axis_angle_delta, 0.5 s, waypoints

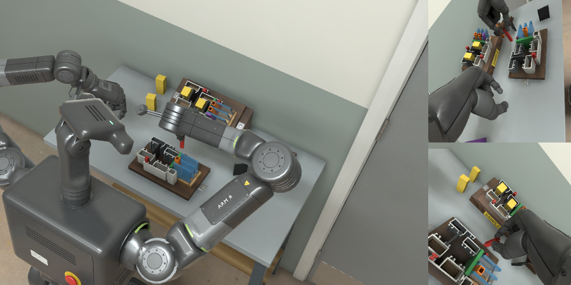R 456 -26 140, 2 0 -100, 97 22 2, 0, tips 17 36 124, 18 55 125, 6 45 63, -10 42 56, -22 42 51. L 410 193 128, 0 0 -100, -62 79 0, 10, tips 15 -29 124, 15 -64 125, 7 -44 74, -10 -40 66, -21 -39 60. Base. Camera -345 -509 1277, 57 27 -78, 50 -86 7

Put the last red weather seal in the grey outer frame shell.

right position: -0.3 4.2 -2.2; rotation: -0.01 0.00 -1.00 16.1; gripper: 0.1; thumb: 0.2 1.5 -0.5; index: 0.2 -1.5 -0.6; middle: 0.0 0.0 0.0; ring: 0.0 0.0 0.0; little: 0.0 0.0 0.0
left position: 0.0 0.0 0.0; gripper: 1.0; thumb: 0.0 0.0 0.0; index: 0.0 0.1 0.0; middle: 0.0 0.0 0.0; ring: 0.0 0.0 -0.1; little: 0.0 0.0 0.0
